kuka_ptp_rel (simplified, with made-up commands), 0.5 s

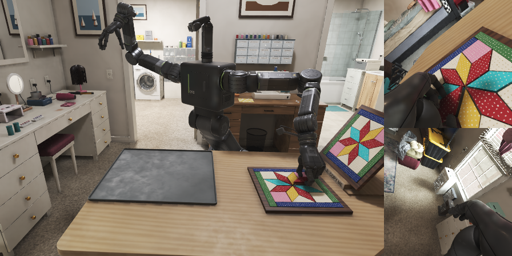R joints 133 69 -68 96 95 -115 29, 341 -393 475, 0 0 -100, 100 0 0, 96, tips 15 -12 123, 21 106 124, 4 106 125, -13 107 122, -28 104 102. L joints 84 123 -107 108 60 -35 45, 209 653 19, 2 -2 -100, -74 -67 0, 21, tips 17 -22 107, 17 -71 107, 6 -44 64, -10 -42 58, -22 -41 52. Torso joints 293. Base. Camera 1059 851 514, -69 -63 -35, -67 74 1

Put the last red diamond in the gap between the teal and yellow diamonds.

L: PTP_REL {A1 0.30, A2 -0.29, A3 -1.36, A4 -0.43, A5 -1.08, A6 0.95, A7 0.81}
L: GRIP(6.2)
